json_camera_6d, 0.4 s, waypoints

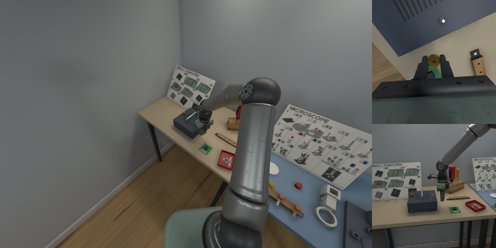R 112 57 886, 0 69 72, 89 -33 32, 24. Head -5 46. Camera 741, 0 -70 -72
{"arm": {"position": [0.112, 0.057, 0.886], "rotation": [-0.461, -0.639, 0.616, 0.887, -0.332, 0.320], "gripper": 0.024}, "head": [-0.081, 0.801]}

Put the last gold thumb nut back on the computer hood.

{"arm": {"position": [0.105, 0.015, 0.875], "rotation": [-0.970, -0.175, 0.167, 0.242, -0.698, 0.674], "gripper": 0.000}, "head": [-0.082, 0.801]}
